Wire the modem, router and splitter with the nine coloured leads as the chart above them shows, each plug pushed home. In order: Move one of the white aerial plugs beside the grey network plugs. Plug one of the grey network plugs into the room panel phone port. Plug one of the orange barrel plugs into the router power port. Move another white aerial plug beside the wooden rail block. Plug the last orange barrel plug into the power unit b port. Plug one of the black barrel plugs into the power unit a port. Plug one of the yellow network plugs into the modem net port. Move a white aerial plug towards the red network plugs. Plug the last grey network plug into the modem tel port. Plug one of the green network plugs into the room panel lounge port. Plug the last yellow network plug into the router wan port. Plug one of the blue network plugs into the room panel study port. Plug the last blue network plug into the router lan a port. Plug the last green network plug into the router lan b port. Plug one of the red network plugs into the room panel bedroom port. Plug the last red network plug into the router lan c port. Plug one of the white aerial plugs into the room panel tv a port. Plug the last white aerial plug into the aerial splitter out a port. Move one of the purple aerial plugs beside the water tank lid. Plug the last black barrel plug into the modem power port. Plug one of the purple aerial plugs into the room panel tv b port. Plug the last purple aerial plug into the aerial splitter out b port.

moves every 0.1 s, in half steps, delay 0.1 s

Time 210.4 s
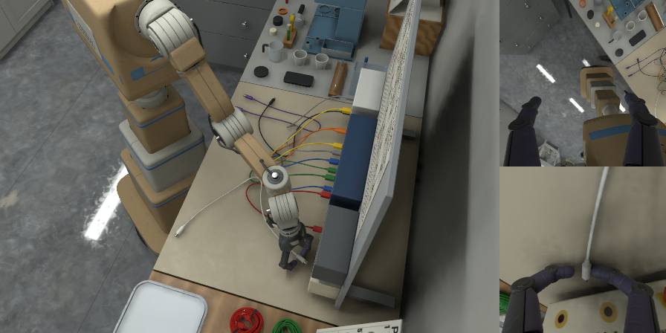C555 R524791374522595479570500572020t500482630i500518631e477724443 L445652613500600500557500418126t500575646i500426647e393597593

Ri500496500
Rt500502501i500496501
Rt500502501i500496501
Rt500503501i500496501
Rt500501499i500496498
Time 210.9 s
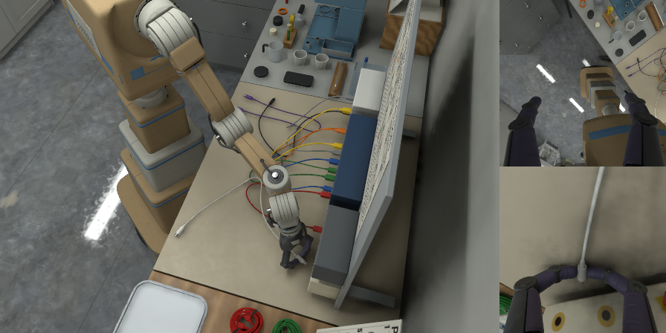C555 R524792374522595478570500572010t500486629i500512630e477724443 L445653613500600500557500418126t500575646i500426647e393597593

Rt500508495i500486491
Rt500514491i500478484
Rt500515491i500477484
R496496502t500516491i500476484
R496482502500498500500
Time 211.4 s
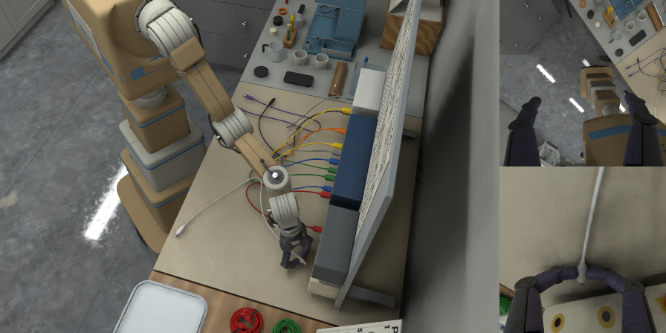C555 R524792374522595478570500572006t500487628i500510629e477724443 L445653613500600500557500418126t500575646i500426647e393597593

R497462501500492500500i500476483
R493442503502480501500t500512492i500480486
R487438506503468502500t500512493i500480487
R483448516502454501500t500514491i500478484
R485468521498448499500t500515490i500476482
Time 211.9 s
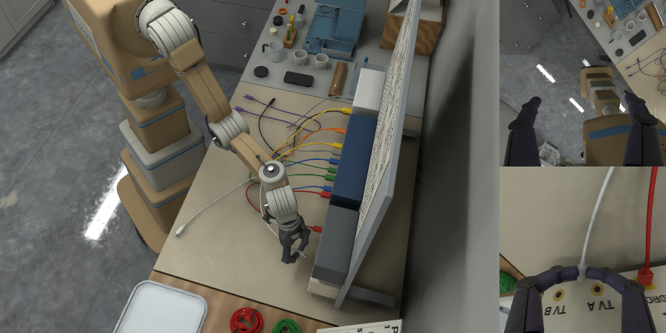C555 R523781375524596483555500583006t500488629i500510629e475725443 L445652613500600500557500418126t500575646i500426647e393597593

R504494512499460497500
R526512499501474498500
R525512494501486498500t500514491i500477484
R511504497i500477483
R500496500500498500500i500477484
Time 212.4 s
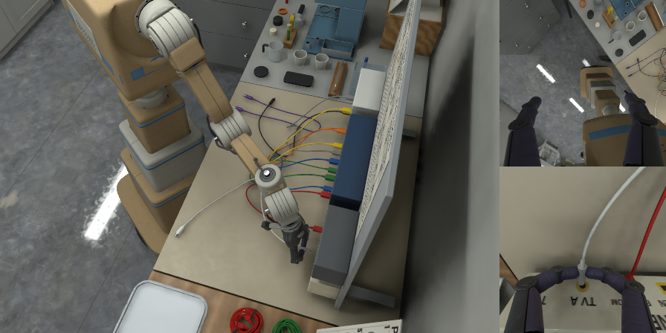C555 R527781377529595491531500595006t500488629i500510629e476724442 L445653613500600500557500418126t500575646i500426647e393597593

Rt500510494i500482489
R497496501t500507496i500487492
Rt500506497i500488494
hold
R502496501501500503500
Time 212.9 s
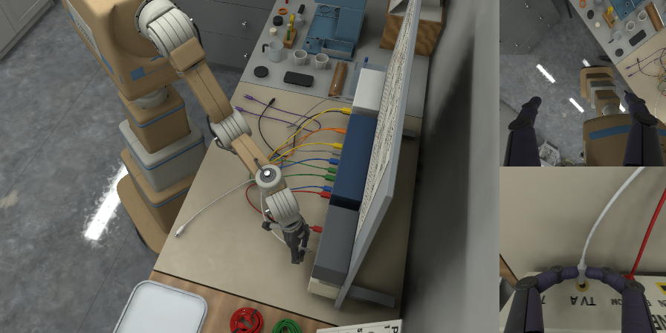C555 R527781377529595491530500595007t500487629i500510630e476724442 L445652613500600500557500418126t500575646i500426647e393597593

R506494501504498509500
R507494500504496512500
R507496497
R507498497
R505500499
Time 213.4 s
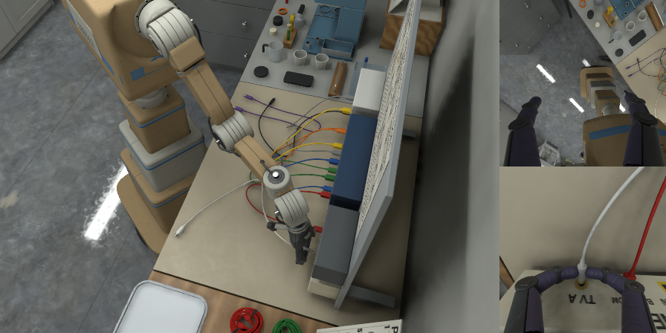C555 R529781377523597493529500596007t500487629i500510630e478721438 L445652613500600500557500418126t500575646i500426647e393597593

R505498499
R504496498
R504496498
R507496497t500509495i500486491
R508496498t500510494i500483489
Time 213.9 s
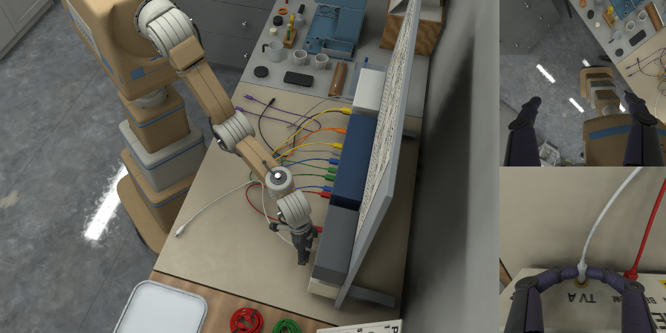C555 R530782377523597493529500596007t500487629i500510630e479720437 L444652613500600500557500418126t500575646i500426647e393597593

R507496497t500512493i500481487
Rt500514492i500479485
Rt500515490i500476482
Rt500516489i500475481
R501496498
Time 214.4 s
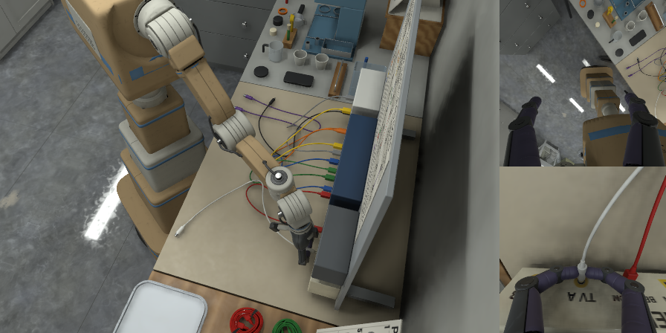C555 R530782377523597494529500596006t500487629i500510630e479719436 L445653613500600500557500418126t500575646i500426647e393597593

R496498500
R490498501
R487496502500502500500
R485494502t500514491i500477483
R482496503500502500500t500510494i500482488
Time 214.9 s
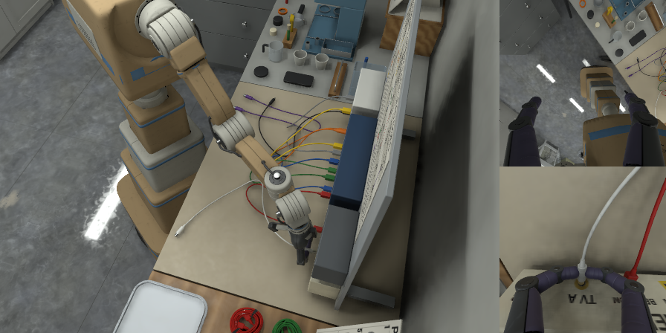C555 R529782377523597493529500596006t500488629i500510630e478721437 L445653613500600500557500418126t500575646i500426647e393597593

R484496504500502500500t500507496i500487492
Rt500506497i500488493
hold
Rt500507496
hold
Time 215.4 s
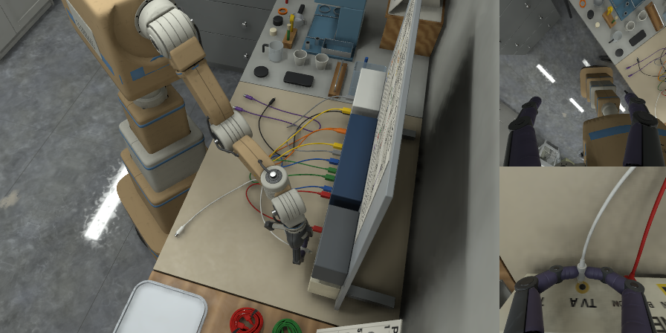C555 R527782377523597493530500595007t500487629i500510630e477722438 L445652613500600500557500418126t500575646i500426647e393597593

hold
R502494501498498496500
R508492502497496493500
R509494501
R508498498
R507500497
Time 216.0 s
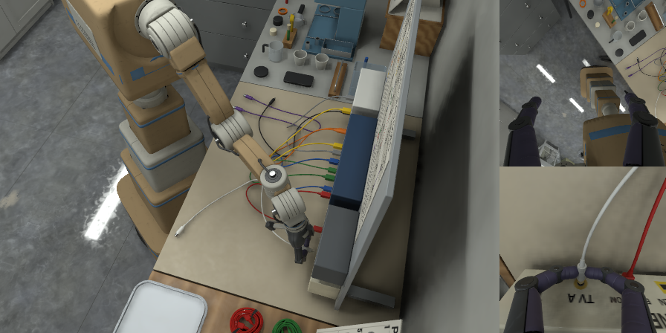C555 R528781377525596492528500596007t500487629i500510630e477722439 L445653613500600500557500418126t500575646i500426647e393597593

R505500499
R503498499
R504496498
R505496499
R507494497t500509495i500486491
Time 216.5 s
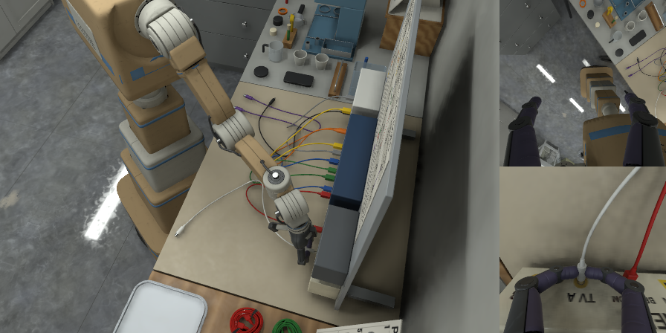C555 R530782377525596492529500596006t500487629i500510630e478721438 L445652613500600500557500418126t500575646i500426647e393597593

Rt500510494i500484489
Rt500512493i500481487
Rt500514491i500479484
Rt500515490i500477482
Rt500516489i500476481
R507494497
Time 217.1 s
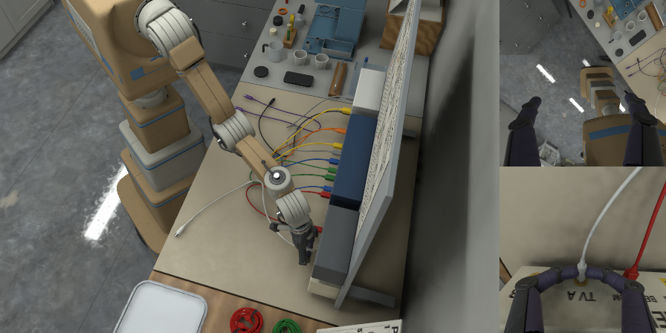C555 R531782376525596492529500596006t500487629i500510630e479720437 L445653613500600500557500418126t500575646i500426647e393597593

R512494496
R515494495
R515494495
R513494494
R512494496
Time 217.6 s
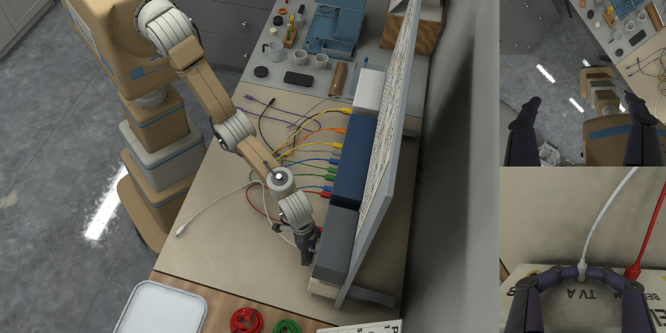C555 R532782376525596493529500596006t500487629i500510629e480719436 L445653613500600500557500418126t500575646i500426647e393597593

hold
hold
hold
R505496496
R498496499500500500500t500512492i500481487
Rt500504498i500492497
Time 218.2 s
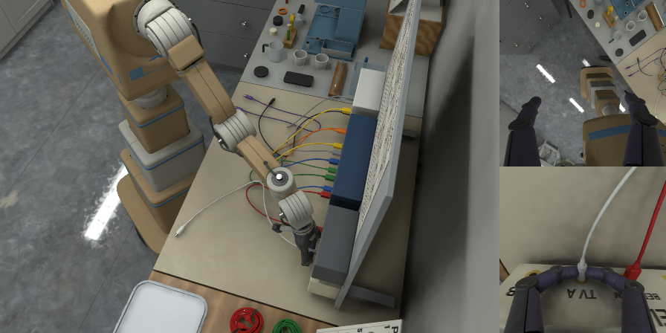C555 R533782376526596492529500596006t500487629i500510629e480719436 L444653613500600500557500418126t500575646i500426647e393597593

R500498500t500499500i500501500
Rt500497500i500503500
R500498500t500495500i500505500
Rt500493500i500508500
Rt500494501i500507501
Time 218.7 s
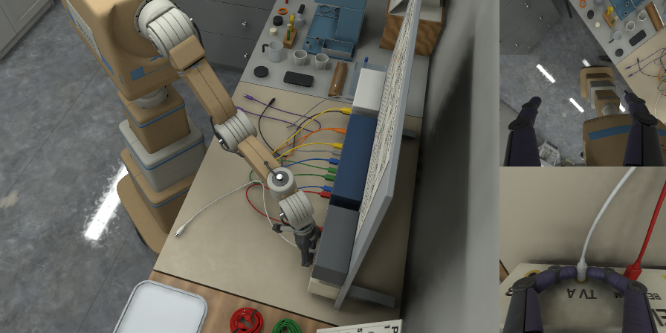C555 R533782376525596493529500596012t500484629i500513630e480719436 L445653613500600500557500418126t500575646i500426647e393597593

Rt500499501i500504501
R495494501
R489482503
R485472505e500508512
R488480504e504504509
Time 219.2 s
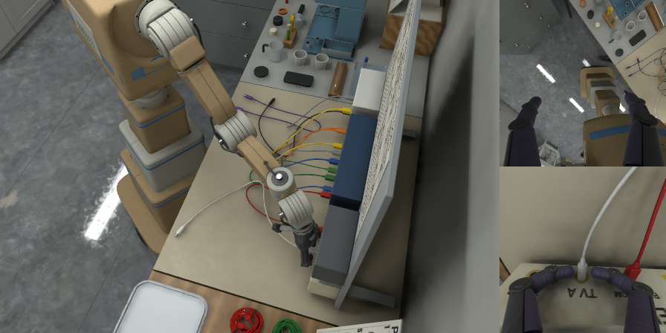C555 R532781376525596493529500596022t500480630i500519631e479720437 L445652613500600500557500418126t500575646i500426647e393597593

Re508496502
R492490502500502500500t500498500i500502500
R478468505500506500500
R459446513498512499500t500498500i500502500
R433434522499524497500
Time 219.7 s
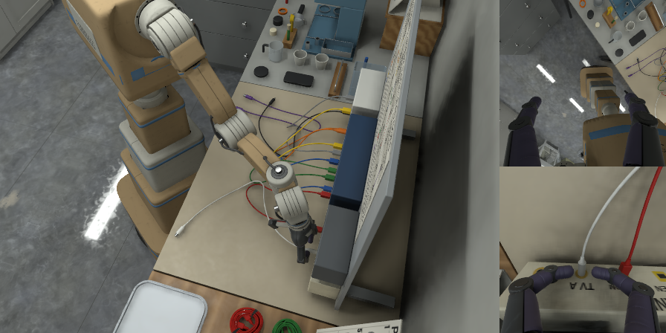C555 R529776377525596492531500595025t500479630i500520631e479721439 L445652613500600500557500418126t500575646i500426647e393597593

R411436530499534497500
R401454536499542497500
R398476536499546497500
R395490534499550497500e394524517
R392496535499552497500
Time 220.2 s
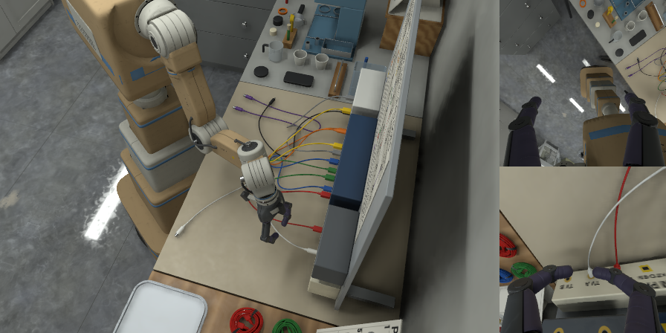C555 R507763384524595481559501581026t500478630i500521631e458732445 L445652613500600500557500418126t500575646i500426647e393597592

R395500534501552498500
R395502534501554498500
R399504532500556500500
R400508530502556501500
R402512527506558501500e412476510
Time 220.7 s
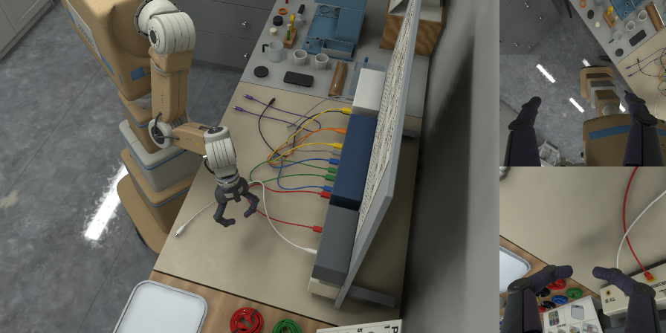C555 R480763393514594470590500543026t500478630i500521631e428733451 L445653613500600500557500418126t500575646i500426647e393597592

R406516524509560501500e428474507
R416524519511562502500
R424528513512564500500
R430528507507566500500
R435526503502566501500e466480486
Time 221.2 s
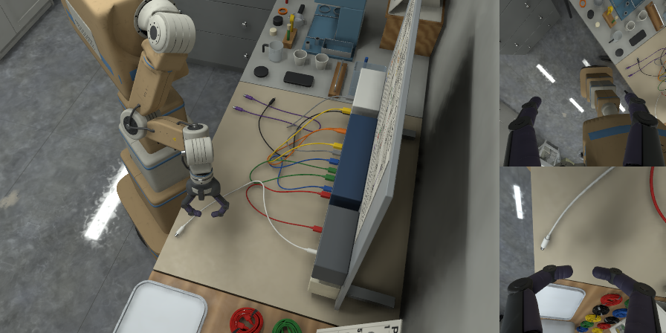C555 R456769399497597474599499487026t500478630i500521631e412728455 L445653613500600500557500418126t500575646i500426647e393597592

R437524499495568504500e461472472
R442522495492570505500e468474471
R445524494490570508500
R452526494491566511500
R465530495493556507500
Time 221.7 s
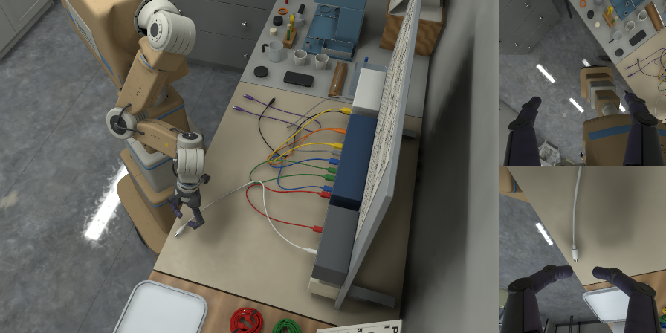C555 R440777398479595477572500431026t500478630i500521631e404722450 L444653613500600500557500418126t500575646i500426647e393597592

R479530496494542506500
R491520499498524503500
R497508501499510502500
hold
hold
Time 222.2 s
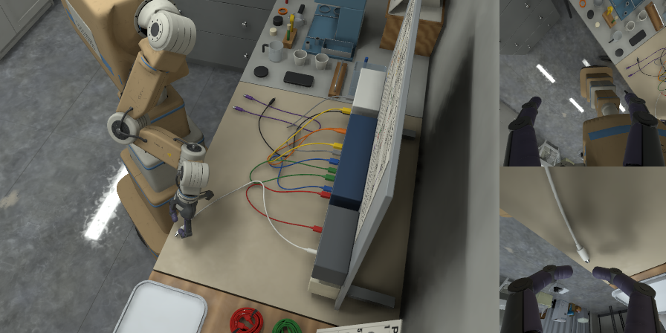C555 R434783398467593483546500411026t500478630i500521631e406722446 L445653613500600500557500418126t500575646i500426647e393597592

R500498500502500497500
R500504500508500486500
R501512503512502477500
R500520504513504471500
R500526504512504472500
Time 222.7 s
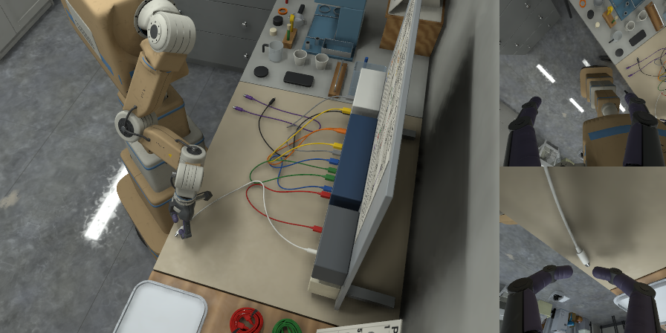C555 R435785398476596488545500411026t500478630i500521631e411727453 L445653613500600500557500418126t500575646i500426647e393597592

R498526503509502482500
R496524502504502493500
R497514501
hold
hold
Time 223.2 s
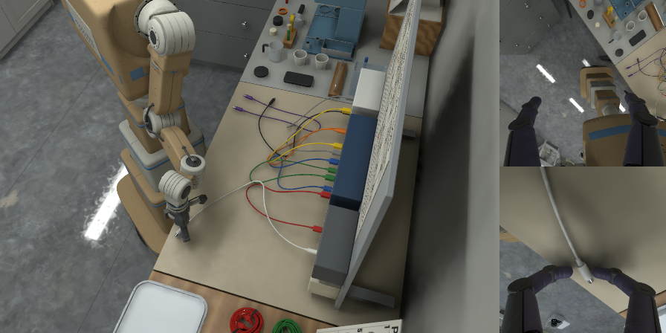C555 R435791399489599495543500410026t500478630i500521631e425734460 L445653613500600500557500418126t500575646i500426647e393597592

hold
R498510499500496500500
R497520498t500506500i500495500
R496514500500496500500
R496512502500498500500t500503502
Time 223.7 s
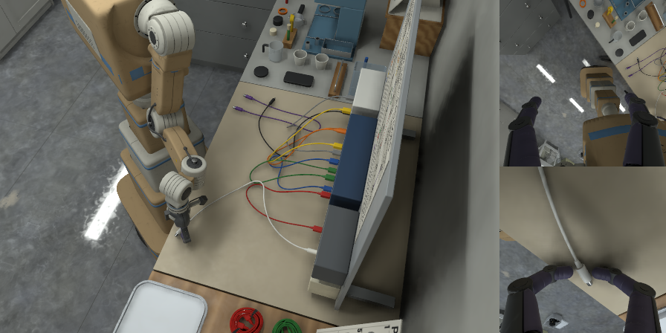C555 R435792398490599495544500410023t500480628i500520629e428734460 L445653613500600500557500418126t500575646i500426647e393597592

Rt500501502i500497502
hold
Rt500501502i500497502
Rt500502503
hold
